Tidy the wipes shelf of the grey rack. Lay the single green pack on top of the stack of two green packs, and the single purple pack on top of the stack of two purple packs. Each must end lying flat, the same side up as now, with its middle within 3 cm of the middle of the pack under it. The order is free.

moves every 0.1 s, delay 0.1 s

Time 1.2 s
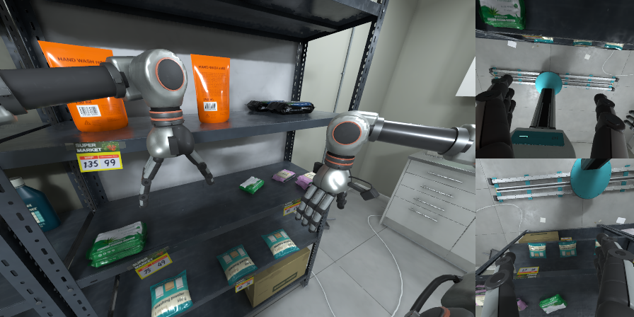C523 R557577342500600500410500456126t500425645i523574647m500574647r477574647e630529304 L461551334500600500590500544126t500576645i523426647m500426647r477426647e402509277 E474523

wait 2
R502501500500499500500e501500498
R505503501500496499500e501497495
R509504501501494498500e502494491
R513505500501492498500e504496488
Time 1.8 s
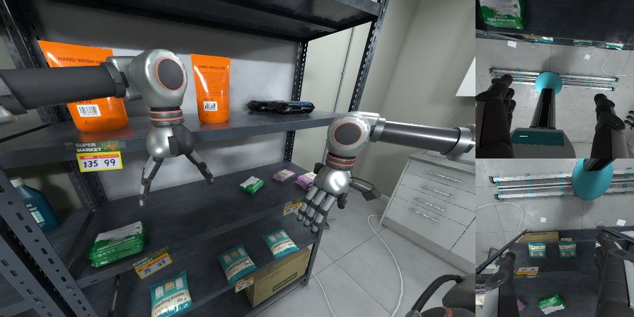C523 R559579342501600500413501451126t500425645i523574647m500574647r477574647e631527302 L461551334500600500590500544126t500576645i523426647m500426647r477426647e403509277 E474523

R516507500501490498500e505495484
R520509500501489498500e506493479
R524510498501488498500e507494475
R527512496500487498500e508497473
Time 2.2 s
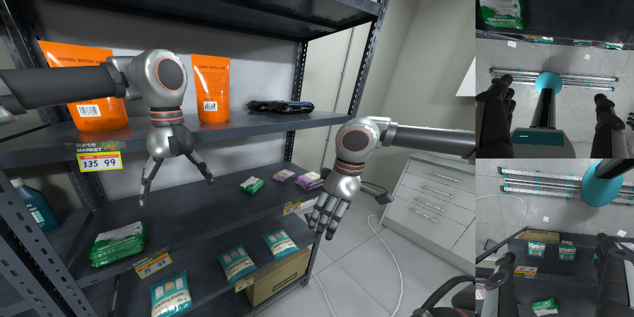C523 R568582342504600502422504438126t500425645i523574647m500574647r477574647e634526293 L461551334500600500590500544126t500576645i523426647m500426647r477426647e402509277 E474523

R530514495500487498500e509500471
R531516493500486499500
R531519490499486501500
R529521487499486502500e510510465
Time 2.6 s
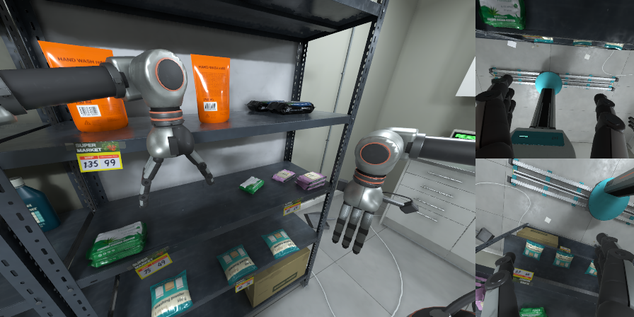C523 R581590339503600502437504422126t500425645i523574647m500574647r477574647e638527279 L461551334500600500590500544126t500576645i523426647m500426647r477426647e402509277 E474523

R526522485500486503500e510516465
R522524485500487504500e509518467
R517524485499488505500e507519472
R513524485499488506500e506520474
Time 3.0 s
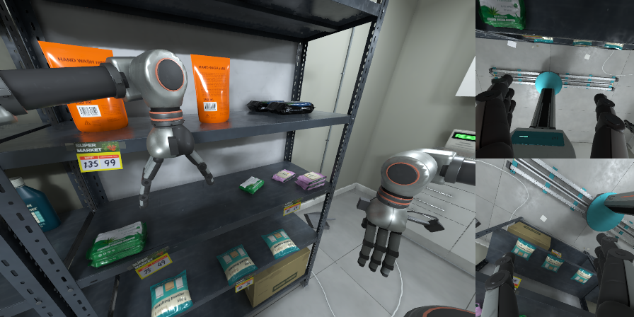C523 R591600332496600502454500411126t500425645i523574647m500574647r477574647e642534264 L461551334500600500590500544126t500576645i523426647m500426647r477426647e402509278 E474523

R509522486500489506500e505520475
R505519488501491505500e503518480
R502516490501493504500e502515485
R501512493500495503500e502512490
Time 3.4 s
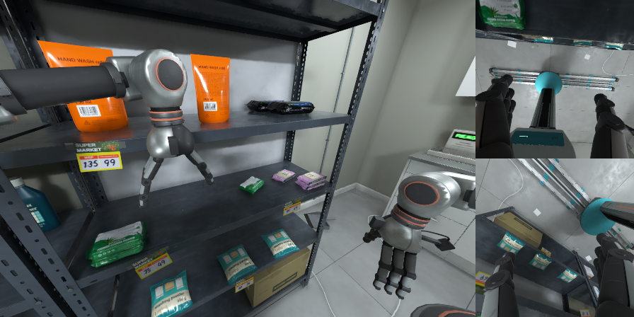C523 R593609327488599502467498405126t500425645i523574647m500574647r477574647e643542255 L461551334500600500590500544126t500576645i523426647m500426647r477426647e402509277 E474523

R500507496500497502500e501507494
hold
hold
hold
B500498504
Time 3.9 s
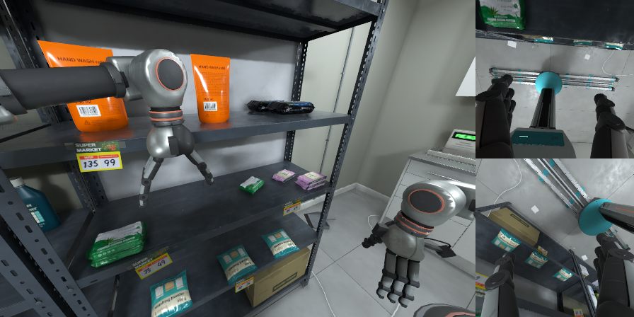C523 R593611326486599502470497405126t500425645i523574647m500574647r477574647e644544254 L461551334500600500590500544126t500576645i523426647m500426647r477426647e403509277 E474523

B500493513
B500487524
B500482535
B499477545
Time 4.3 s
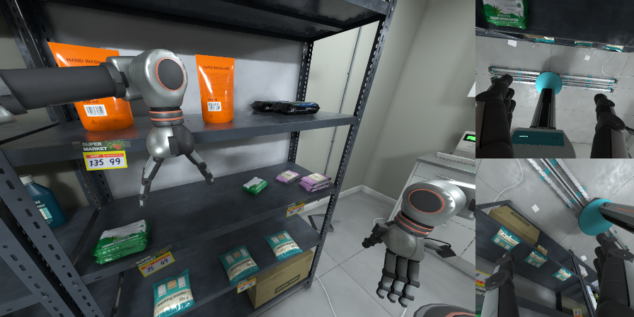C523 R593610326486599502470498405126t500425645i523574647m500574647r477574647e644544257 L461551334500600500590500544126t500576645i523426647m500426647r477426647e403509277 E474523

B498472554
B497467561
B494464567
B492461572
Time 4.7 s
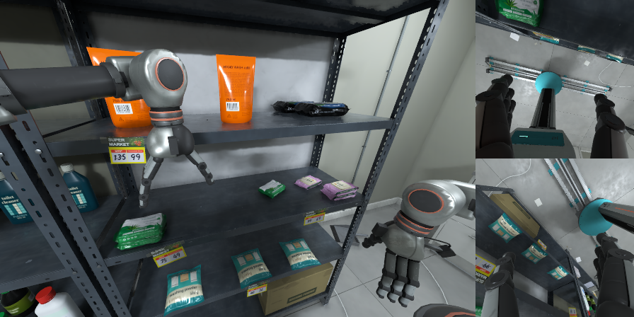C523 R593610326486599502470497405126t500425645i523574647m500574647r477574647e645544258 L461551334500600500590500544126t500576645i523426647m500426647r477426647e403509275 E474523

B490460575
B487460577
B485460577
B482462576
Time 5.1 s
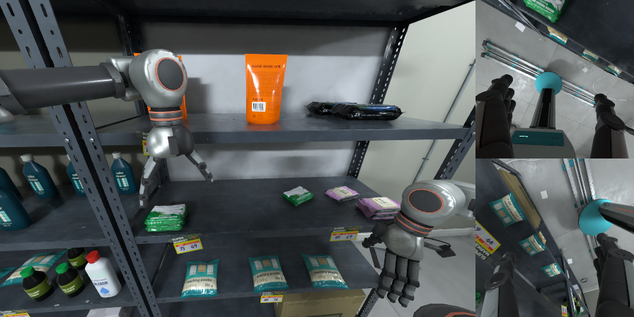C523 R593611326486599501470497405126t500425645i523574647m500574647r477574647e645544258 L461551334500600500590500544126t500576645i523426647m500426647r477426647e403509274 E474523

B481465573
R500500499 B481468568
B481473562
B483477555
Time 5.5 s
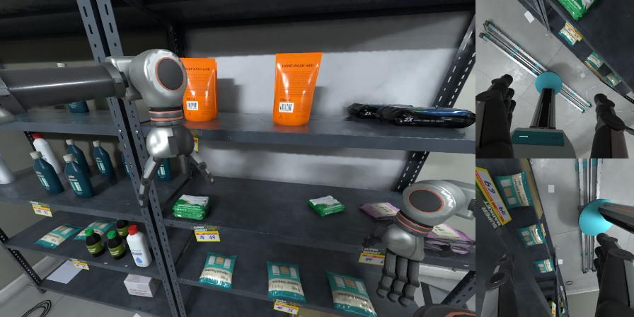C523 R593611326486599501470497405126t500425645i523574647m500574647r477574647e644544257 L461551334500600500590500544126t500576645i523426647m500426647r477426647e402509275 E474523

B485481547
B487486538
B490491527
B494495516
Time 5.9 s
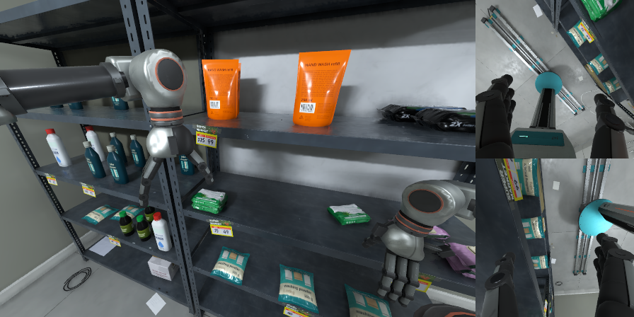C523 R593611326486599502470497405126t500425645i523574647m500574647r477574647e644544255 L461551334500600500590500544126t500576645i523426647m500426647r477426647e402509276 E474523

hold
hold
hold
hold
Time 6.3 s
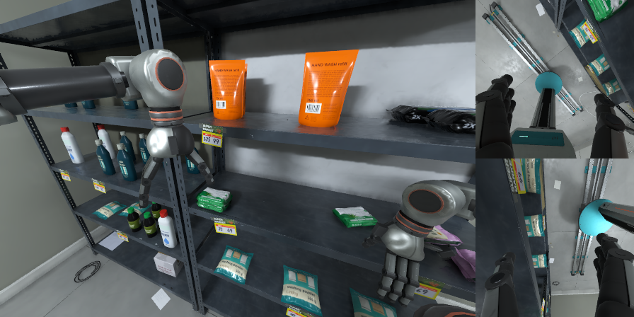C523 R593611326486599502470497405126t500425645i523574647m500574647r477574647e644544254 L461551334500600500590500544126t500576645i523426647m500426647r477426647e403509277 E474523

hold
hold
hold
hold
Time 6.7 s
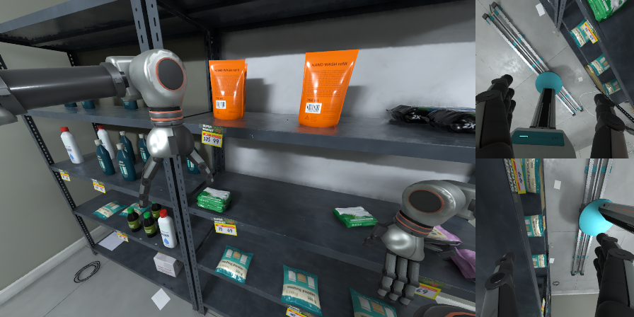C523 R593611326486599502470497405126t500425645i523574647m500574647r477574647e644544254 L461551334500600500590500544126t500576645i523426647m500426647r477426647e402509278 E474523

E497501
E480507
E455515
E435522
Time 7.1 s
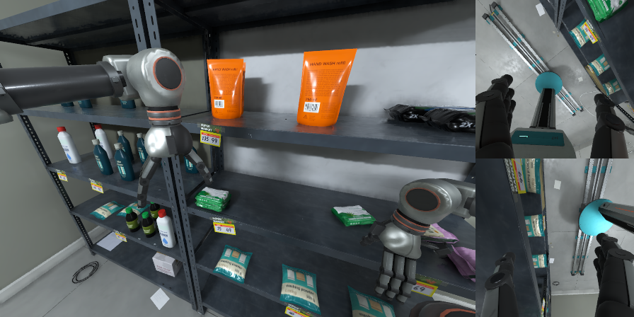C524 R589610330486599501474497403126t500425645i523574647m500574647r477574647e643544260 L457551333500600500588500548126t500576645i523426647m500426647r477426647e401509273 E471524

E436522
E456515
hold
hold
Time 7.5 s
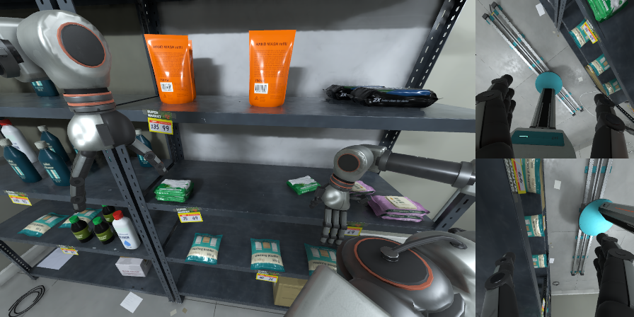C529 R562609350486599498498497400126t500425645i523574647m500574647r477574647e631542295 L434549321500600500574500567126t500576645i523426647m500426647r477426647e393507250 E457529

hold
hold
hold
hold
R505500510500497502500t500503500i500497500m500497500r500497500
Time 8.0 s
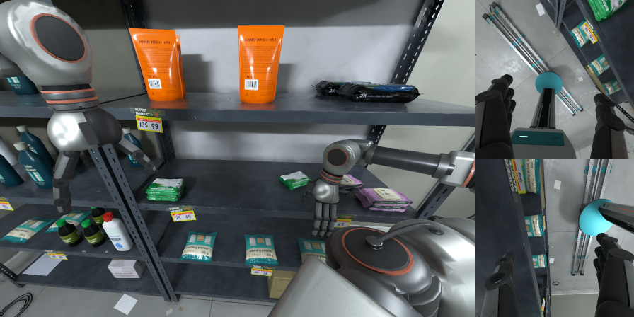C529 R560609351486599497500497400126t500425645i523574647m500574647r477574647e630542297 L432549320500600500573500569126t500576645i523426647m500426647r477426647e393507248 E456529

R511499522499493504500t500505500i500495500m500495500r500495500
R516499533498491506500
R519500541498489507500t500504500i500496500m500496500r500496500
R519500545499489507500t500503500i500497500m500497500r500497500e495513525
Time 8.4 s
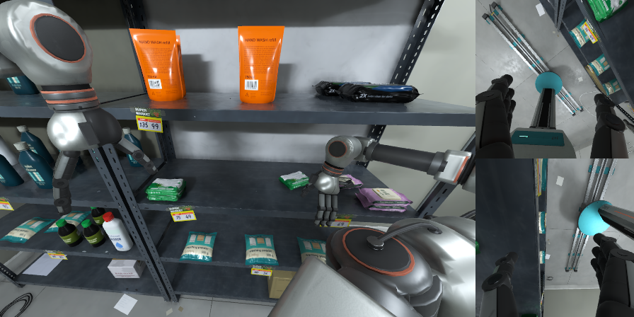C529 R567608365478597492513495401121t500430645i523568647m500568647r477568647e629545303 L432549320500600500573500569126t500576645i523426647m500426647r477426647e393507248 E456529

R518500546499490506500t500508502i500496501m500496501r500496501e492514531
R517500547498490505500t500500499i500499500m500499500r500499500e490512534
R515501548498491505500t500505502i500497501m500497501r500497501
R513501549499492504500t500516503i500491502m500491502r500491502
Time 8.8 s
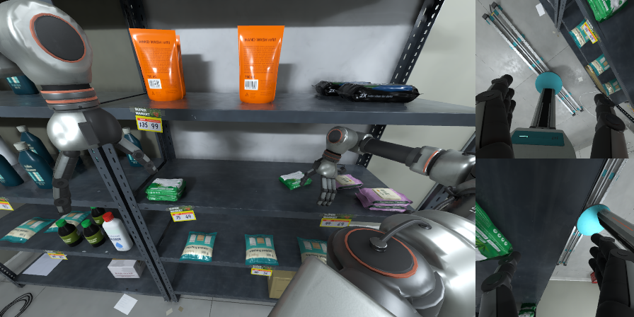C529 R574608385470594485529494404114t500433646i523565647m500565647r477565647e625550318 L432549320500600500573500569126t500576645i523426647m500426647r477426647e393507248 E456529

R512502548499493503500t500501500i500500499m500500499r500500499
R511502548499494503500t500509501i500497500m500497500r500497500
R509501549499495502500t500491497i500505498m500505498r500505498
R507501547500497501500i500504499m500504499r500504499
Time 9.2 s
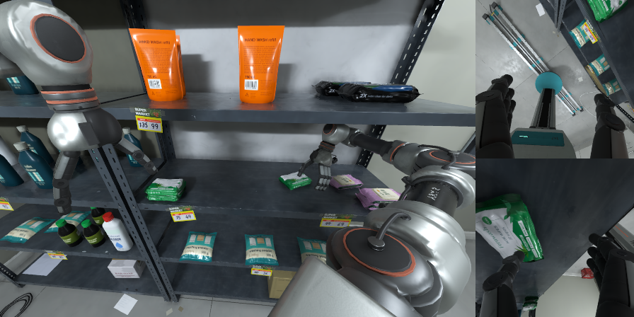C529 R579608406467592480538494408104t500440647i523562648m500562648r477562648e614555337 L432549320500600500573500569126t500576645i523426647m500426647r477426647e393507248 E456529

R505503542500498500500
R503502534500498500500
R501502524
R500501513
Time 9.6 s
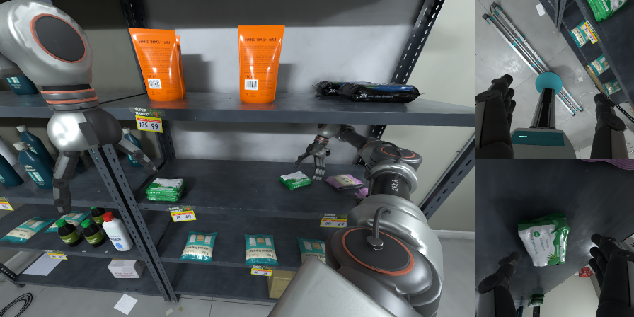C529 R581609421466591478541493409115t500433645i523566647m500566647r477566647e601560351 L432549320500600500573500569126t500576645i523426647m500426647r477426647e393507248 E456529

hold
hold
hold
R493501497
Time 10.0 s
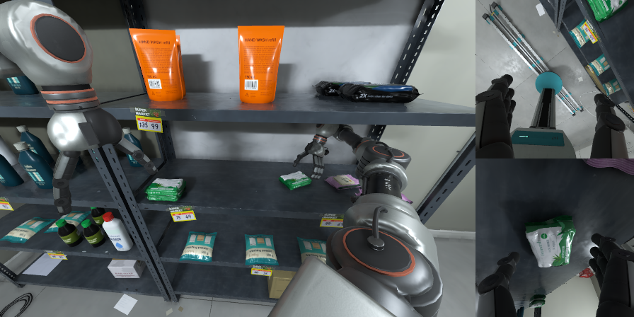C529 R581609422467592479541494409116t500432645i523566647m500566647r477566647e600560352 L432549320500600500573500569126t500576645i523426647m500426647r477426647e393507248 E456529

R486503495500499500500
R482504493500498500500
R481506492500497500500
R483511492
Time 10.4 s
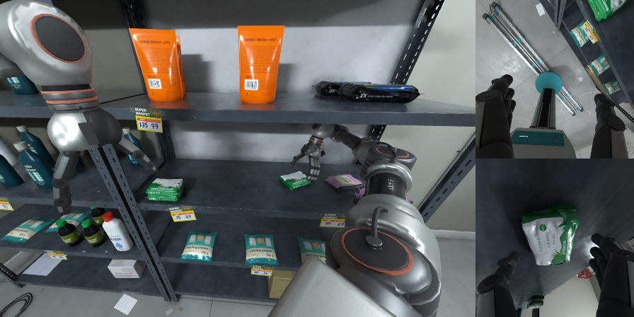C529 R574611419468592478544494410116t500432645i523566647m500566647r477566647e602560350 L432549320500600500573500569126t500576645i523426647m500426647r477426647e393507248 E456529

R485516494500499500500
R491518497500499500500
R497517499
R499514499
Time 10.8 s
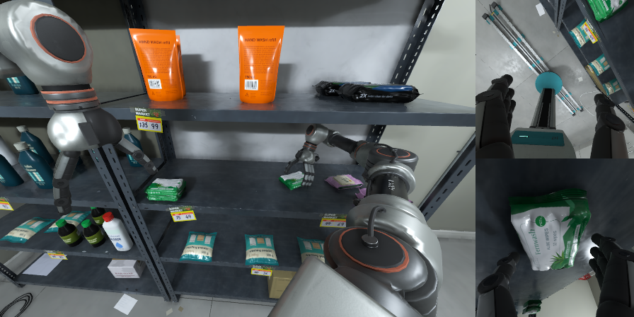C529 R570618418468592477545493411116t500432645i523566647m500566647r477566647e603560349 L432549320500600500573500569126t500576645i523426647m500426647r477426647e393507248 E456529

R500511499
R500505500
hold
hold
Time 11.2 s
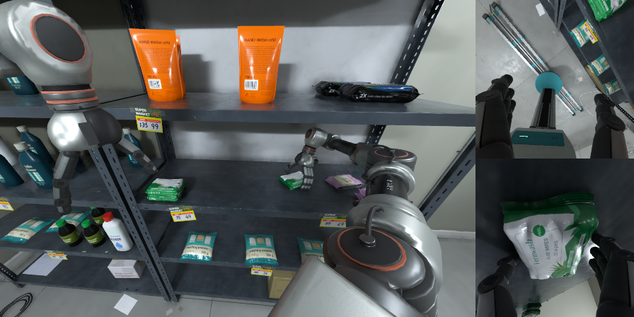C529 R569621418468592477545494411116t500432645i523566647m500566647r477566647e603560349 L432549320500600500573500569126t500576645i523426647m500426647r477426647e393507248 E456529

hold
Rt500506500i500495500m500495500r500495500
Rt500512500i500489500m500489500r500489500
Rt500512500i500488500m500489500r500489500
Rt500510500i500488500m500489500r500489500
Ri500487500m500489500r500489500
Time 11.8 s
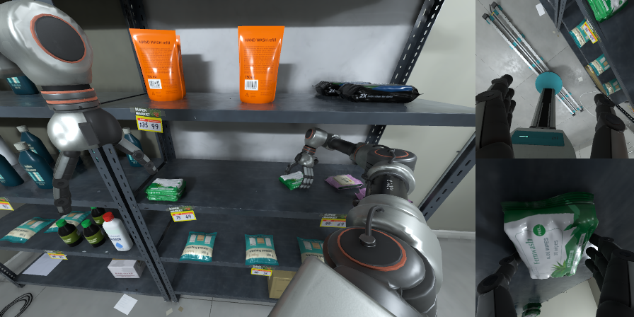C529 R569621418468592477545494411097t500441645i523559646m500556647r477556647e603560349 L432549320500600500573500569126t500576645i523426647m500426647r477426647e393507248 E456529

Rt500505500i500487501m500488500r500488500
Rt500506500i500486501m500490500r500490500
R500502501t500508500i500493501m500495500r500495500
Rt500509500m500496500r500497500
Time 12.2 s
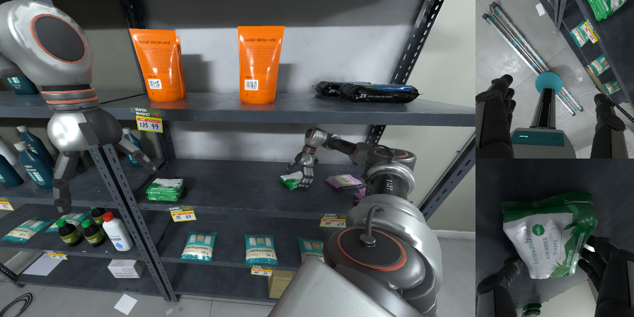C529 R570621418469592477545493411082t500446645i523551646m500545647r477545647e603560350 L432549320500600500573500569126t500576645i523426647m500426647r477426647e393507248 E456529

Rt500510500i500494500
Rt500504500
Rt500499500
hold
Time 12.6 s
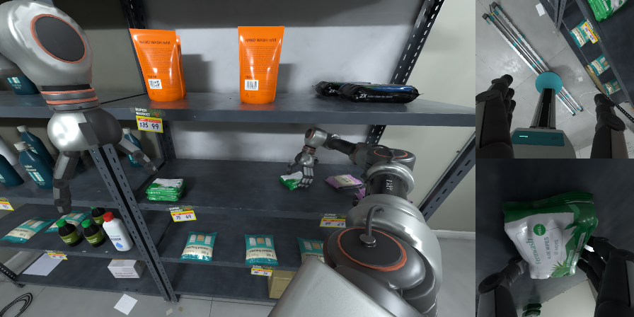C529 R570621418469592477545493411079t500447645i523550646m500545647r477544647e602560350 L432549320500600500573500569126t500576645i523426647m500426647r477426647e393507248 E456529

Ri500494501
Ri500494501
Rm500500499r500500499
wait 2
Rm500499500r500499500
Rt500507500i500497500m500497500r500497500
Rt500511500i500495500m500495500r500495500
Rt500514500i500493501m500493501r500494501
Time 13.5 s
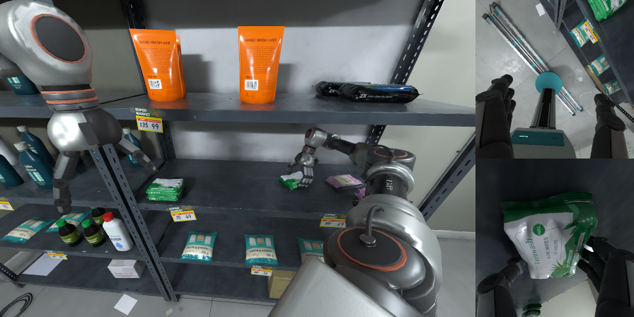C529 R570621418469592477545493411078t500450645i523551646m500545646r477544646e603560350 L432549320500600500573500569126t500576645i523426647m500426647r477426647e393507248 E456529

Rm500494500r500494500
Rt500510500i500492501m500494500
R499500501r500495500
R499496501t500509499i500491500m500493500r500494500
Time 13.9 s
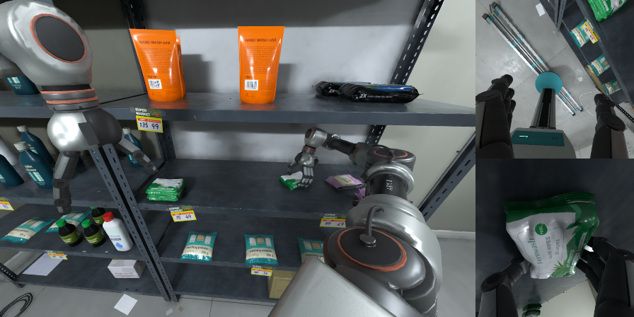C529 R570621418469592477545493411069t500456645i523548647m500543646r477542646e602560350 L432549320500600500573500569126t500576645i523426647m500426647r477426647e393507248 E456529

R500490501t500509499i500492500m500493500r500493500
R500483500t500509499i500493500m500493500r500493500
R500483499
R500490499t500506500
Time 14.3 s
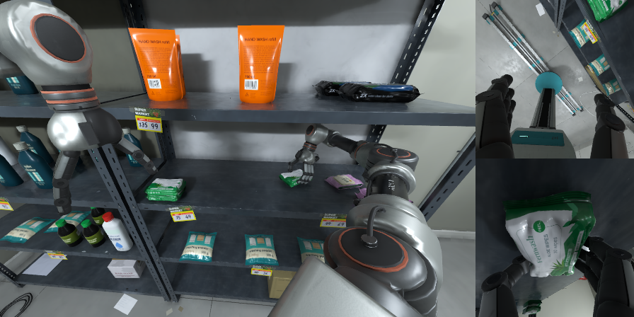C529 R569615418468592477545494411065t500457645i523544647m500540647r477539647e603560349 L432549320500600500573500569126t500576645i523426647m500426647r477426647e393507248 E456529

Rt500504500i500496500r500496500
Rt500503500i500497500m500496500r500497500
Rt500503500i500498500m500497500r500498500
Rt500503500
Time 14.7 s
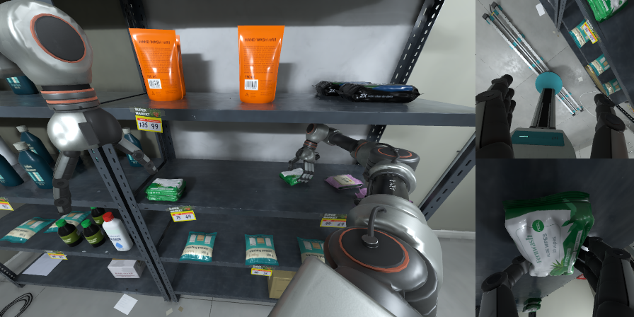C529 R569615418468592477545494411066t500456645i523543647m500539647r477538647e603559349 L432549320500600500573500569126t500576645i523426647m500426647r477426647e393507248 E456529

R498498499t500503500m500498500
R491494498500501500500t500503500
R484491498t500503500i500499500r500498500
R476490497500502500500
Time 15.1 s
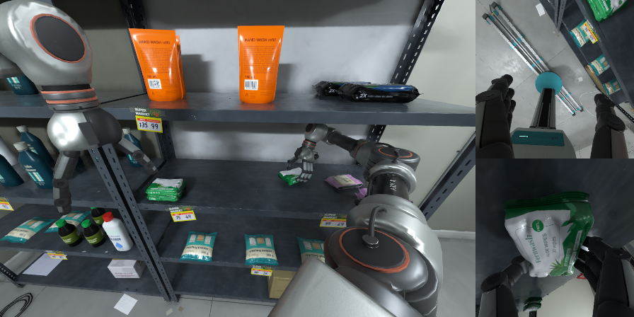C529 R566612417468592478544493410067t500455645i523543647m500540647r477538647e603559349 L432549320500600500573500569126t500576645i523426647m500426647r477426647e393507248 E456529

R468491496500503501500t500503500
R464492495500504501500t500504500i500498500
R461493495500504500500t500506499i500497499m500497499r500497499
R459493494500503500500t500507499i500496499m500496499r500496499
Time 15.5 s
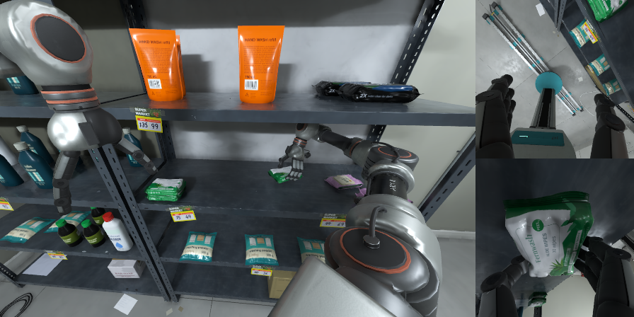C529 R550609415467592479539494408068t500454645i523544647m500540647r477539647e601559350 L432549320500600500573500569126t500576645i523426647m500426647r477426647e393507248 E456529

R459494494500503500500
R460494494500504501500t500505500i500497500m500497500r500497500
R460494494500504501500i500498500r500498500
R460494494500504500500t500503500i500499500m500498500
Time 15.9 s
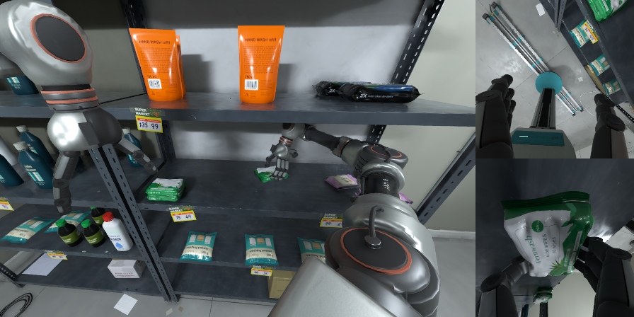C529 R532607413465592482534494406066t500455645i523543646m500539647r477538647e597561354 L432549320500600500573500569126t500576645i523426647m500426647r477426647e393507248 E456529

R459495494499504500500r500498500
R459495494500504501500m500498500e485500511 Le500500500
R459496494500504501500t500503500r500499500e484499511
R460495494500503500500e482501511
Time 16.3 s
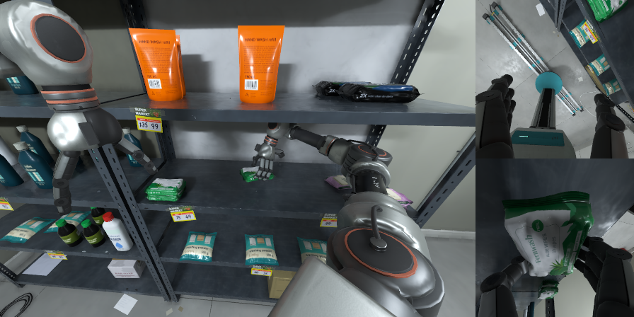C529 R514605410464592483528494404067t500455645i523543646m500540647r477538647e591562359 L432549320500600500573500569126t500576645i523426647m500426647r477426647e393507248 E456529

R460496494500503500500e480502512
R460495494500504501500
R460495494500504501500t500505500r500498500
R460495494500504500500
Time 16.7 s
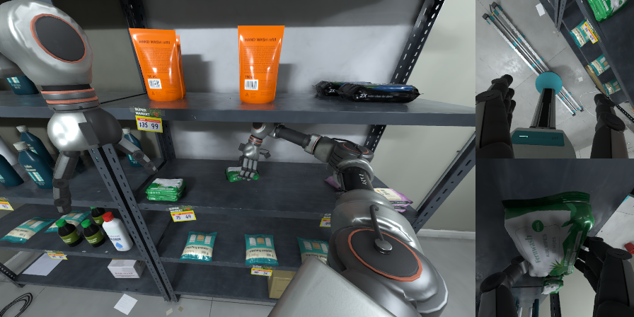C529 R496603407463592485523493403068t500454645i523543646m500540647r477539647e581562364 L432549320500600500573500569126t500576645i523426647m500426647r477426647e393507248 E456529

R460496493500504500500
R459496493500504500500
R459496494500504500500
R460496494500504500500
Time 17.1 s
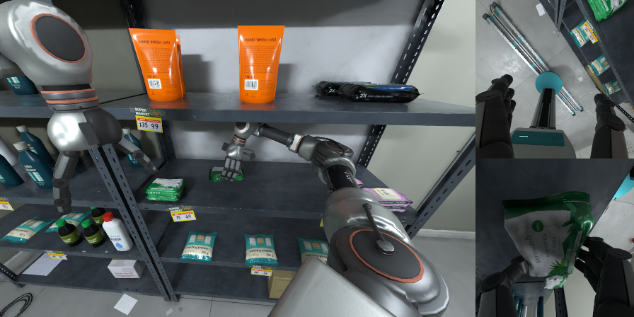C529 R478601405463592487517493402068t500454645i523543646m500540647r477539647e569563369 L432549320500600500573500569126t500576645i523426647m500426647r477426647e393507248 E456529

R460496493500504501500
R460496493501504501500
R460496493501503500500
R459496493500503500500
